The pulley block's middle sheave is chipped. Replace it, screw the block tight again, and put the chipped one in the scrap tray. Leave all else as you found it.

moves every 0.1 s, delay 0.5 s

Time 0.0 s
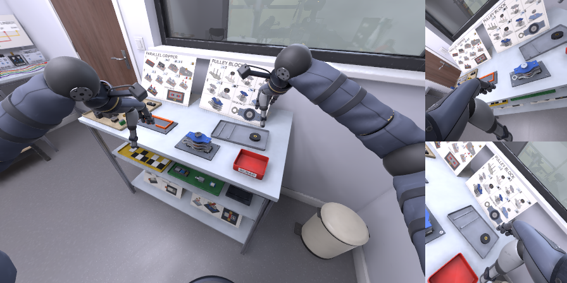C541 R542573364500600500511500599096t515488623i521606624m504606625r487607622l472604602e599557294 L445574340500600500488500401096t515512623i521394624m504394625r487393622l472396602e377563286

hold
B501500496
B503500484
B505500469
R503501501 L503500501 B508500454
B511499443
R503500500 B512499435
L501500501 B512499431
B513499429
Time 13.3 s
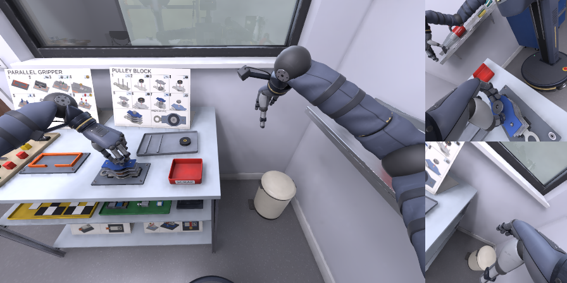C541 R542573364500600500511500599096t515488623i521606624m504606625r487607622l472604602e599557294 L414602337501600501410501543032t515477624i524429625m506430625r490460566l478461559e372558279

L499501500500500500500
hold
L500500500t500495500i500505500m500505500
L500499500500499500500
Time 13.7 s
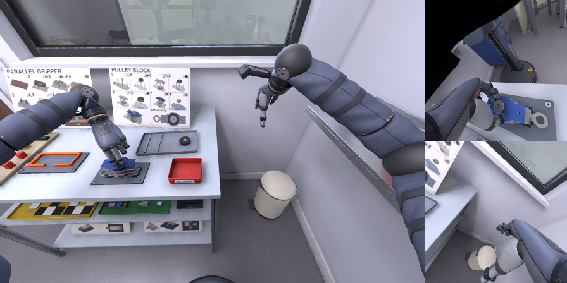C541 R542573364500600500511500599096t515488623i521606624m504606625r487607622l472604602e598557294 L414602337500600500435500576032t515477625i524429625m506430625r490460566l478461559e376558286

L500499500500498500500t500495500i500505500m500505500
Lt500500499i500505500m500505500
L500500499500498500500t500498500i500501500m500501500
L500500499500496500500t501492498i500503499m500503499r500500499
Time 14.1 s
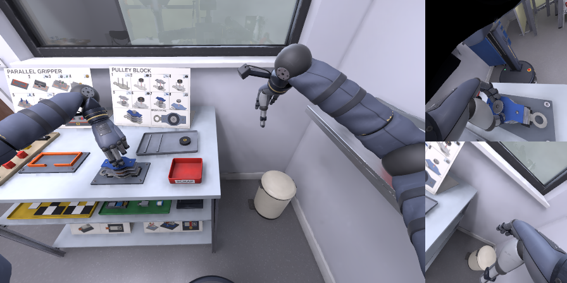C541 R542573364500600500511500599096t515488623i521606624m504606625r487607622l472604602e598557294 L413602338500600500435500576032t515477625i524429625m506430625r490460566l478461559e376558286

L500500500500488500500t501485497i499504499m500504498r500500497l501500498
L500500500500470500500t502483495i499506498m500506497e486496479
L500500499500455500500t502484496r500500497l501499497
L500500499501449500500i499507498m500507497r500500497
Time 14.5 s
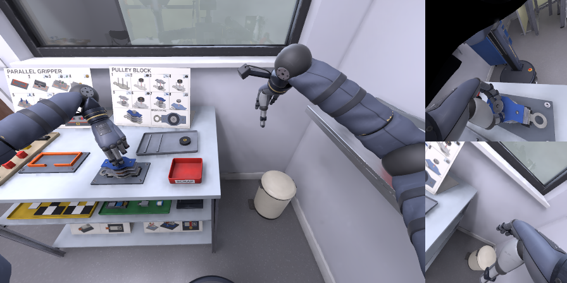C541 R542573364500600500511500599096t515488623i521606624m504606625r487607622l472604602e598557294 L413602338500600500433500574025t515475625i524435626m506435626r490460566l478461559e376558285

L500500499501449500500l501499498
L500500500500448500500t503485496r500500497l500500498
L500500500500448500500
L500500499501450500500m499507498r500499497l500500498
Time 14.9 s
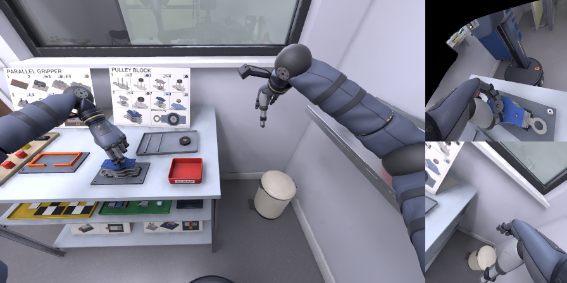C541 R542573364500600500511500599096t515488623i521606624m504606625r487607622l472604602e598557294 L413602338500600500413500550023t514472624i524435625m506435625r490460563l479461557e371557277

L500500499501452500500
L500500499501455499500t503485496r500499498l500499498
L500500500501457500500
L501500500500458500500
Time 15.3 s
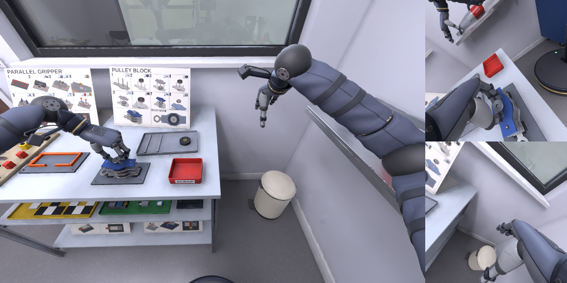C541 R542573364500600500511500599096t515488623i521606624m504606625r487607622l472604602e598557294 L413602338499600499403499474023t514472624i524435625m507435625r490460560l479460555e363557259

L501500500500459500500i498508498r500499499l500499499
L501500500500458500500
L501500500500455501500
L500500500500451501500r500499499
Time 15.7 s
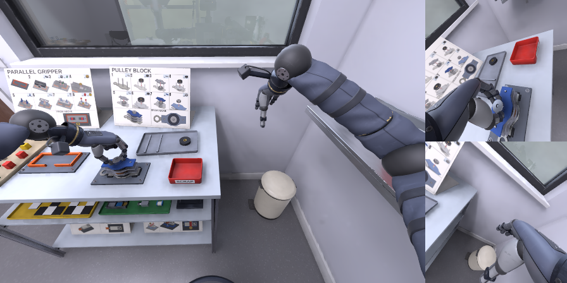C541 R542573364500600500511500599096t515488623i521606624m504606625r487607622l472604602e598557294 L413602338500600500443500418022t514472624i524435625m506435625r490459558l478459552e361555248

Re500500501 L500500500499449501500e511503545
L500500500499448501500
L500500500499448501500e520501553
L500500500499453501500
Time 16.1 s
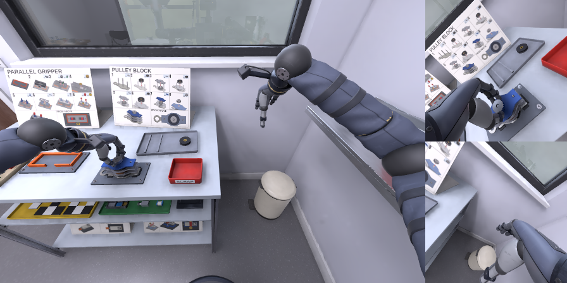C541 R542573364500600500511500599096t515488623i521606624m504606625r487607622l472604602e599557294 L413602338501600500502500400022t515472624i524435625m506435625r490458557l478458551e362556252

L501500500499472502500
hold
hold
hold
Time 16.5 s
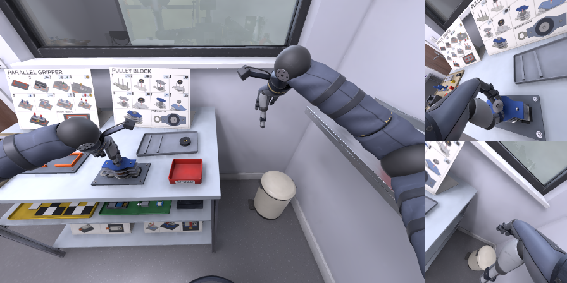C541 R542574364500600500511500599096t515488623i521606624m504606625r487607622l472604602e598558294 L413603338501600501571499429022t515472624i524435625m506435625r490458556l478458551e368558272

L500500500t502490497i499506498m500505498
L500500500500501500500t500497500i500502500m500501500
L500500500500507500500t500501500i500499500m500499500
L500500500500515500500t500502500i500498500m500498500
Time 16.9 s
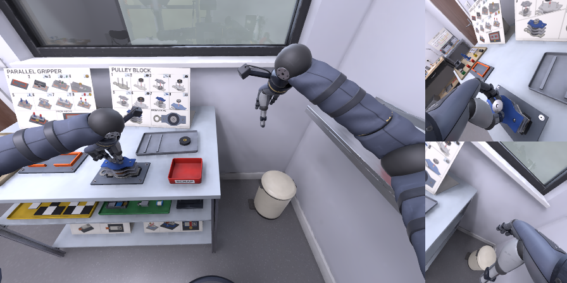C541 R542573364500600500511500599096t515488623i521606624m504606625r487607622l472604602e598557294 L413602338500600501590500457022t515472624i524435625m506435625r490458556l478458551e372558279

L500500500500529500500t500503500i500496500m500496500
L500500500500543500500
L500500499500549500500t500502500
L499500498500550499500m500499500r500501501l500501501
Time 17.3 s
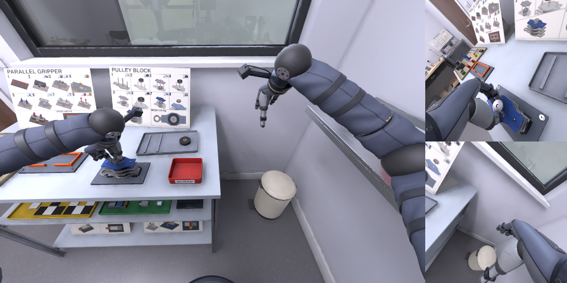C541 R542573364500600500511500599096t515488623i521606624m504606625r487607622l472604602e598557294 L413602338500600500590500455024t515473624i524434626m506435625r490458556l478458551e371557278

L500500499500549499500r500503503l500500503
L500499500501548499500r500502506l501502505
L499499500501546499500l500501503
L499499500501543499500m501499500l501502504
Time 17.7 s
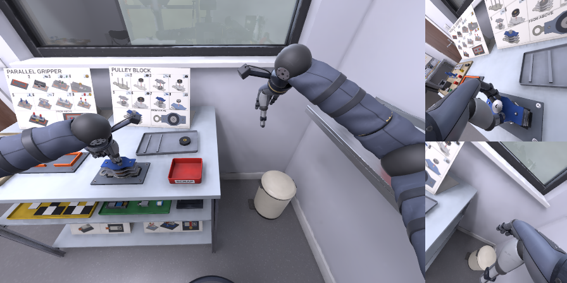C541 R542573364500600500511500599096t515488623i521606624m504606625r487607622l472604602e598557294 L413602338500600500557500418031t515476625i524431626m506431626r490458556l478458551e364557263

L499499501501542499500r500500502
L500500501500542499500r500500502l501501503
L500500501500543500500r500500502
L500500500500546500500r500500502l500500502
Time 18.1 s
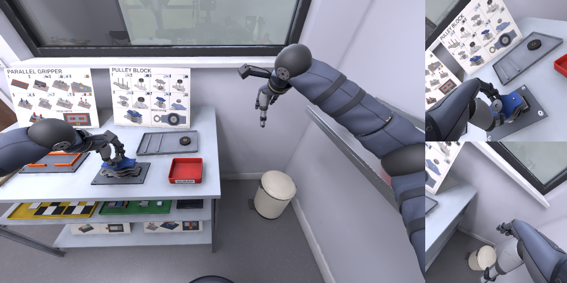C541 R542573364500600500511500599096t515488623i521606624m504606625r487607622l472604602e598557294 L414602337499600499488499401032t515477624i524430626m506430626r490460560l478460555e361555249

L500500500500549500500r500500502
Re500500501 L501500500500551500500e511501539
L501500500500551500500
L500499501500551500500
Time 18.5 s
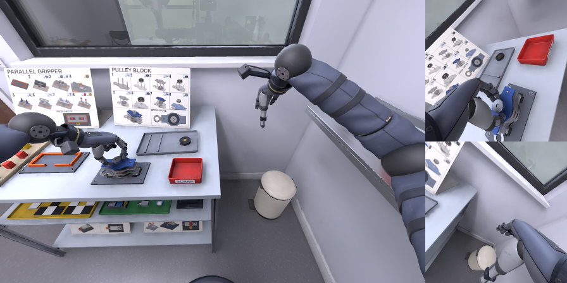C541 R542573364500600500511500599096t515488623i521606624m504606625r487607622l472604602e598558294 L413602338500600500431500427032t515477624i524430626m507429626r490460563l479461558e361556252

L500501500499551500500e520502544
Re502497499 L500501500499551501500
L500499500500548501500
L500499499500530501500
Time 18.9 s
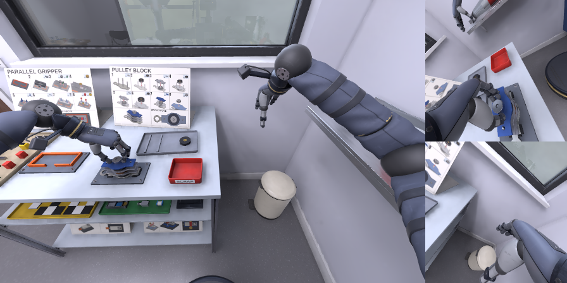C541 R542574364500600500511500599096t515488623i521606624m504606625r487607622l472604602e598558294 L413603338500600500400500492032t515477624i524430626m507429626r490460566l478461560e366558267

L500500499500511501500
hold
L499500500
Lt500495500i500505500m500505500
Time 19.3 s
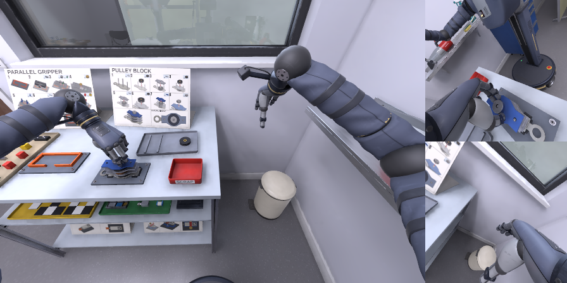C541 R542573364500600500511500599096t515488623i521606624m504606625r487607622l472604602e599557294 L413602338501600500422501563032t515477624i524430626m507429626r490460566l478461560e375558284

L500500500500499501500i500506500m500506500
Lt500495500i500506500
L500500500500498500500t500500499i500502500m500506500
L500500500500498500500t500496499i499503499m500502499
